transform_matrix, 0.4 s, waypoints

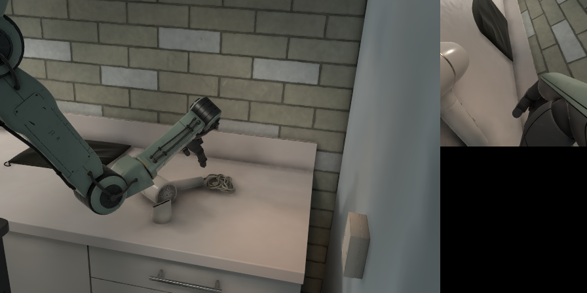R 670 -226 112, 41 -17 -89, 59 80 11, 40, tips 20 15 149, 20 97 150, 8 53 89, -13 48 80. Camera -589 -576 671, 91 19 -37, 23 -97 4
matrix: -0.696 0.589 0.411 0.670 0.574 0.800 -0.175 -0.226 -0.432 0.114 -0.895 0.112; gripper: 0.040; thumb: 0.020 0.015 0.149; index: 0.020 0.097 0.150; middle: 0.008 0.053 0.089; ring: -0.013 0.048 0.080

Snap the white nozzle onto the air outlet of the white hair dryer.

matrix: -0.504 0.862 0.061 0.632 0.852 0.507 -0.129 -0.209 -0.142 -0.013 -0.990 0.122; middle: 0.008 0.053 0.090; ring: -0.013 0.048 0.079
